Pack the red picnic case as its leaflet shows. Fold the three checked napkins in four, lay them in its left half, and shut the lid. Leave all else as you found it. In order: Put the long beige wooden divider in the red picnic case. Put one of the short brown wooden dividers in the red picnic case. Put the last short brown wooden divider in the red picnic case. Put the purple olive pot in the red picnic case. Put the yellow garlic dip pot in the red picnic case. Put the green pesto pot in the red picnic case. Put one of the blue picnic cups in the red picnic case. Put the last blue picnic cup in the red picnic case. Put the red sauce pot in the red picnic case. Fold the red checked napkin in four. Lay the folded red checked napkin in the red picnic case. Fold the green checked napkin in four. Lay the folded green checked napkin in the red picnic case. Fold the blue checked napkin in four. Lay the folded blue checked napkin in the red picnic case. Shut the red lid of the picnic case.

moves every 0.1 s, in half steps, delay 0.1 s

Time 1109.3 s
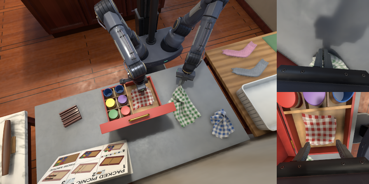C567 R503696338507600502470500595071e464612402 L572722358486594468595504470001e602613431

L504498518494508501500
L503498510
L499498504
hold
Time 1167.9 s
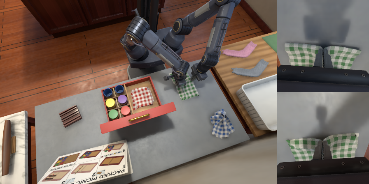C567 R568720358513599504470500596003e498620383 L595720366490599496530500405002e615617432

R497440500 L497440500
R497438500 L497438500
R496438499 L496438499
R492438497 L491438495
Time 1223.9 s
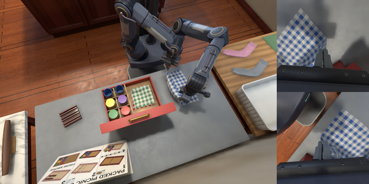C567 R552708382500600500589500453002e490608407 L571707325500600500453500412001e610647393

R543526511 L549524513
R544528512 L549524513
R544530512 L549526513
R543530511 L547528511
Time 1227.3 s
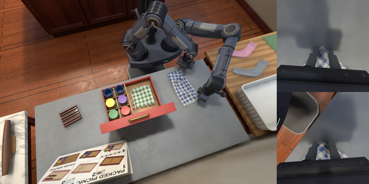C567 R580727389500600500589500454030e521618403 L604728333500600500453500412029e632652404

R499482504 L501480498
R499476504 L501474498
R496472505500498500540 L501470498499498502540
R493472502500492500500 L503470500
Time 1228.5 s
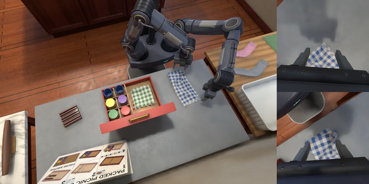C567 R570713385503600500600497491070e503612401 L607713334498600500463499407069e632645409

R467476484500464500500 L505476507499492502500
R467478484498464499500 L505476507500492503500
R466476486500464497500 L505476507500490503500
R464478484500464497500 L505476507499490502500
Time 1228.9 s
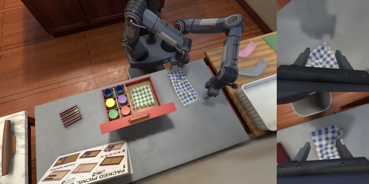C567 R563708381504600500598496519070e494611400 L608708335496600499469498405069e632643411

R465478483498464499500 L504476508500492500500e504496508
R468478482498464499500 L504478511502492501500
R472480483500464500500 L504480511500490503500
R478484483500464500500 L500482513499488502500
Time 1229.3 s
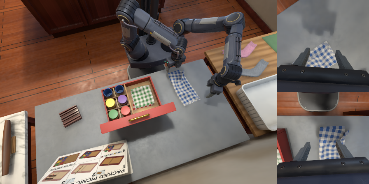C567 R556703377505600501589495545070e486611400 L609703337495600499476498403069e633641414

R483488479498464499500 L496486518499488502500
R489494479497466498500 L493494522500488503500
R496496476497464498500 L490496525500486503500
R500498477497464498500 L489498527502486501500
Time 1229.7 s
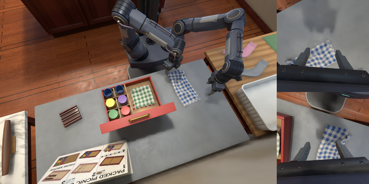C567 R554701372506600501574495567070e483611398 L609701341494600498485497401069e633638418

R500498477498464499500 L489498527503486502500
R499500476498464499500 L489500527502486504500
R499500476497466498500 L489498527500486503500
R497498478497466498500 L491498528500486503500
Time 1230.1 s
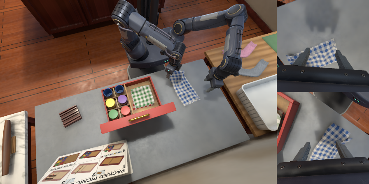C567 R554701367507600502553495584070e483613395 L607701346492600498496498400069e634635423

R499498479497466498500 L489498527500486503500
R500500477497464498500 L489498527500486503500
R500500477497464498500 L489498527500486503500
R499498476497464498500 L489498527500486503500
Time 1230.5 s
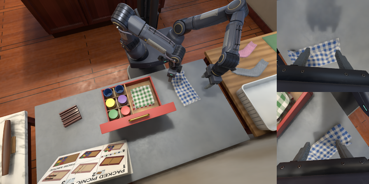C567 R554701362508600502529496596070e483614391 L604701352490599497507498400069e634632428

R499498476497466498500 L489498527500486503500
R500498477497466498500 L489498527500486503500
R500500477498464499500e497514475 L489498527502486504500
R499500476498464499500 L489500527502486504500
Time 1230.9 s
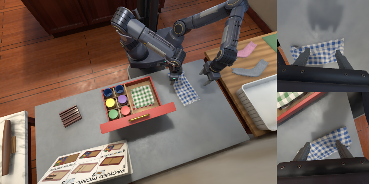C567 R554701356509600502503498600070e483616387 L602701357488599496517498402069e633629433

R499498476497466498500 L489500527502486501500e500492520
R499498482497468498500 L490498525502488501500
R500498484497474498500 L491498521500490503500
R500500487498482499500 L493498515499492502500
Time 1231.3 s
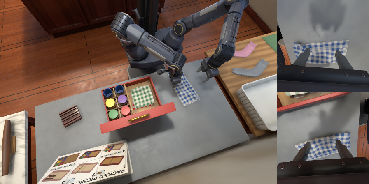C567 R554701351510599503478499598070e482618384 L600701362487599496527500404069e632627438

R498500493498488499500 L495498509500496500500
hold
R499498502
hold
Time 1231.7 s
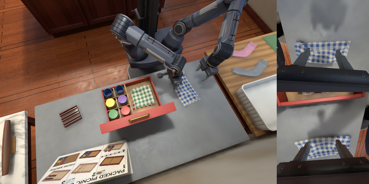C567 R554701350510599503471500596070e482619383 L600701364487599496530500404069e632626439

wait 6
R503506502500498500500 L496504502500498500500
R507512501500498500472 L493512502500498500472
R512524501500498500500 L489524501500498500500
R518532504500496500500 L484534498500496500500
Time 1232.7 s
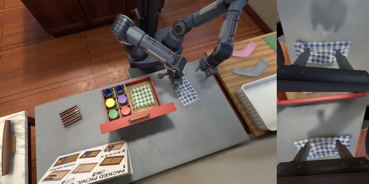C567 R555703350510599503470500595070e484620382 L599703364487599496530500405069e632627438

R522544505499494502500 L480544497500494500500
R523550503499494502500 L477550497500492500500
R525554504500494500500 L476552499500494500500
R525550504498494499500 L478550498500494500500
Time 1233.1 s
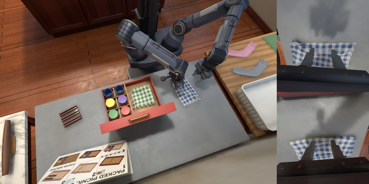C567 R560713350509600504466500594042e490624377 L594713363487599496535501406041e633629432

R519544505498494499500 L481544498500494500500
R515538504 L486538499
R509532502500498500500 L488532499500498500500
R506526502 L491526498
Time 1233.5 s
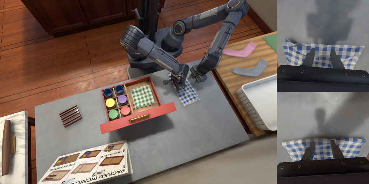C567 R565723351509600503463500593042e495627373 L591723362487599496538501407041e633632426

R503522502 L494520501
R500516503 L497516500
R499510502 L497510500
R499506502 L497506500
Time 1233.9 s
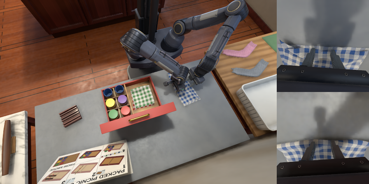C567 R565728351509600504462500593042e496629372 L590728362487599496538501408041e633634424

hold
R499500502
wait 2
R499500502
R499502502 L499502502
R499504502 L497504500
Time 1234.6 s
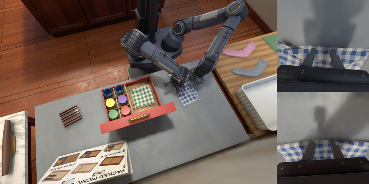C567 R565728351509600504462500593042e497629372 L590728361487599496538501408041e633634424

R499504502 L497504500
R499502502 L499504502
R499502502 L499504502
R499504502500500500494 L499506502500500500494
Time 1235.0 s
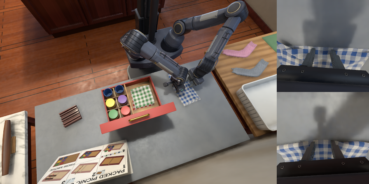C567 R565729351509600503462500593042e497629371 L590729361487599495538501408041e633634423

R499504502
R499504502500500500494
hold
L500504503
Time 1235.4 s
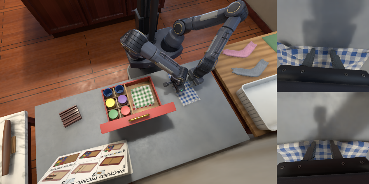C567 R565729351509600503462500593036e497629371 L590729361487599495538500408037e633634423

L499504504
R499504502500500500494 L499504504503500500495
hold
hold
